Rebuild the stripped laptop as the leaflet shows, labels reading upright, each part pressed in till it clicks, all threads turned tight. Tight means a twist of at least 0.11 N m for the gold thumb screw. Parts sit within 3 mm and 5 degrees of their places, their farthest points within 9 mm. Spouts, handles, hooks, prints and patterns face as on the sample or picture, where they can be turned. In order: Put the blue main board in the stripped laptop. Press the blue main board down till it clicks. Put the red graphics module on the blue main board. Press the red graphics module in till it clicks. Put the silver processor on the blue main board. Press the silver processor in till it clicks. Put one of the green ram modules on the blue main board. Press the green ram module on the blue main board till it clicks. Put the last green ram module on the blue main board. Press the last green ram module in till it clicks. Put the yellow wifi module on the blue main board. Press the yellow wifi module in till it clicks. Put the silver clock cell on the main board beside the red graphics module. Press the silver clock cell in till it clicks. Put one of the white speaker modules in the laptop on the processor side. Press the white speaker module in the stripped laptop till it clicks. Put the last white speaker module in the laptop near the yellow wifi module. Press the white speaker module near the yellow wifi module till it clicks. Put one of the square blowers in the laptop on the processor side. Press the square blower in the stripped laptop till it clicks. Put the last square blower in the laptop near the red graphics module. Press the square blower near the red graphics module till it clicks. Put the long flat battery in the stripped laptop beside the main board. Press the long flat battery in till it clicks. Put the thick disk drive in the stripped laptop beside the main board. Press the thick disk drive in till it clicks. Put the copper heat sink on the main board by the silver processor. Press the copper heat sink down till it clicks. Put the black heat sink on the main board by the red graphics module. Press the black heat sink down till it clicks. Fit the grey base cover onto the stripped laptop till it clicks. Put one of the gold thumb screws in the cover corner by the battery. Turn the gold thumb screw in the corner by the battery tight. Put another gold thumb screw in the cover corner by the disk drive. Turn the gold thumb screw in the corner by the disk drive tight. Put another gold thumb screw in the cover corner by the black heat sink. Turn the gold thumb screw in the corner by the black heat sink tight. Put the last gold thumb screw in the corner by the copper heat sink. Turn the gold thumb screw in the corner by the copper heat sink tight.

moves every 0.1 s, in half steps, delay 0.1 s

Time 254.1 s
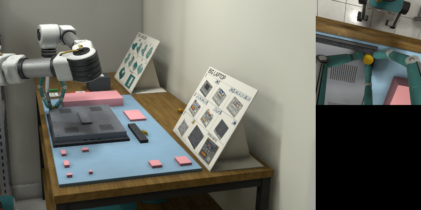C515 R392621691500600500494500600021t500483700i515509700m485507700e439564617

R497498501500472500500t500502499i497498499m504499499
Rt500507498i493495497m509497497
R497500501i494495497m508498497
Rt500505498m508498497
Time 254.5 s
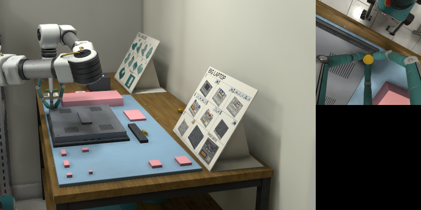C515 R392621691500600500475500597019t500484699i513509700m486506700e439566618

hold
Ri495494498
Rt500505499
hold
R497498501500516500500t500507499i492493497m511497497
R497498501500544500500t500508498m511497496e494488483
R497498501500574500500i491493496
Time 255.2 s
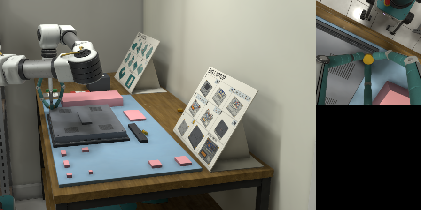C515 R393621690500600500485500599018t500485699i514508699m487507699e439565618

R497498503500596500500i490493496m511495496
R497498503500608500500i489494496m510494496e491476484
R497498503500612500500t500508497i487495496m510492496
R495498502500614500500t500510496i486495495m511491495
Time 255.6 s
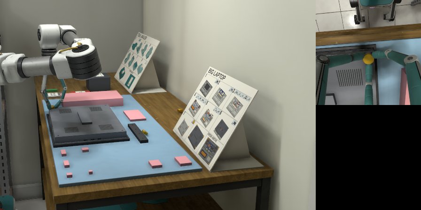C515 R393621690500600500547500588018t500484699i515506699m488508699e438560616

R495498502500614500500t500511496i484494494
R497498503500614500500i485494495m512490495e490476481
R497498503500614500500t500510497
R497498503500608500500
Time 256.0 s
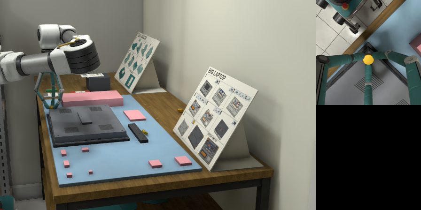C515 R392621690500600500590500545018t500485699i514507699m488507699e437557615

R497498503500600500500e491480486
R497498503500576500500
R497498503501542498500
hold
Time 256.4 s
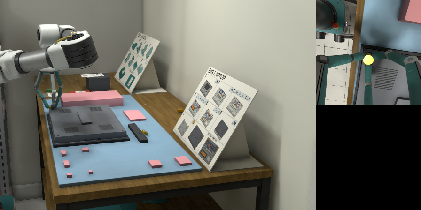C515 R392621690500600500599500490018t500485699i513507699m487507699e436552614

R499498504500504500500
hold
hold
R497498503500528500500
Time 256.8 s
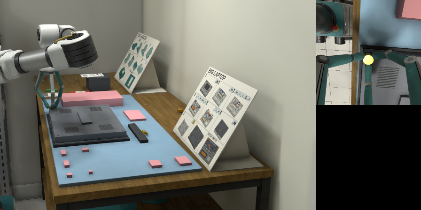C515 R392621690500600500599500486018t500485699i513507699m487507699e436552614

R497498503500558500500
R499498504501580498500e491482486
R499498504501586498500
R499498504500588500500
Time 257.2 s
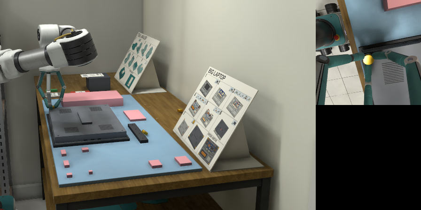C515 R392621690500600500588500452018t500485699i513508699m487507699e435550614

R499498504500590500500e489480483
R499498504500590500500i486494495m513489494
R499498504500582500500
R499498502500556500500
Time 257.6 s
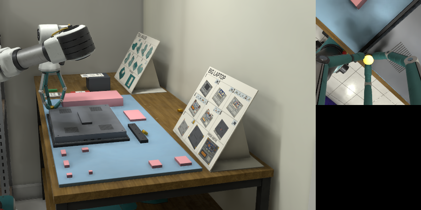C515 R392621690500600500549500413018t500485699i513508699m487507699e433545613

hold
hold
hold
hold
R497498503500530500500
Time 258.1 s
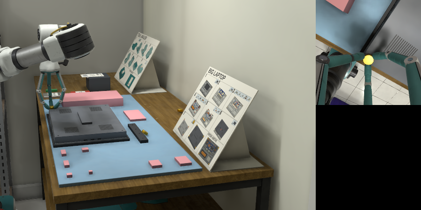C515 R392621690500600500533500406018t500485699i513508699m487507699e433544612

R497498503500560500500e492488488
R497498503500582500500
R499498502501588498500
R499498502498590499500e489478489
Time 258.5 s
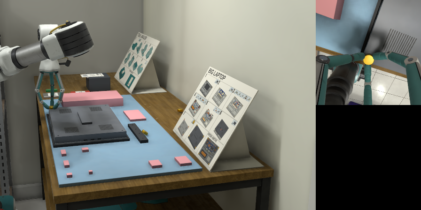C515 R392621691500600500497500400018t500485699i513509699m486506699e431541612

R499498502498588499500
R497498501500588500500i487492495m515491494
R497498501500582500500
R497498501500556500500e489486489
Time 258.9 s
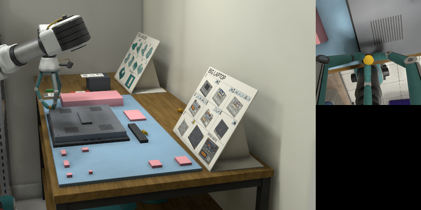C515 R392621691500600500445500416018t500485699i513508699m487507699e430537611

R499498502500528500500
hold
hold
hold
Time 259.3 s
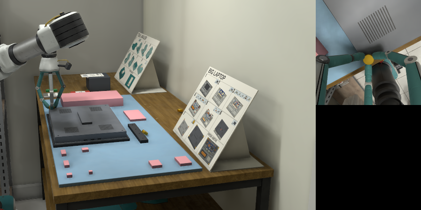C515 R392621691499600500431500428018t500485699i513508699m487507699e429535611

R497498501498530499500
R497498501498560499500
R497498501498582499500
R497498501500586500500e485480490
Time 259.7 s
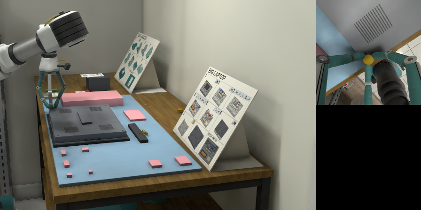C515 R392621691500600500420499440018t500485699i513508699m487507699e428534611

R497498501501588498500
R497498501501588498500
R497498501500588500500
R499498502500582500500e485480494
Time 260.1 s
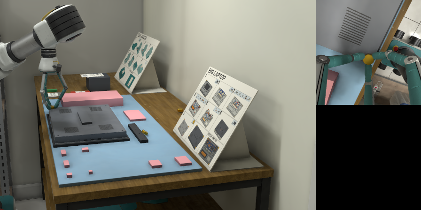C515 R392621691500600500400500490017t500485699i513508699m487507699e426529611

R499498502500556500500
R497496501500528500500
R497498501t500509497i485494494m513489494
hold
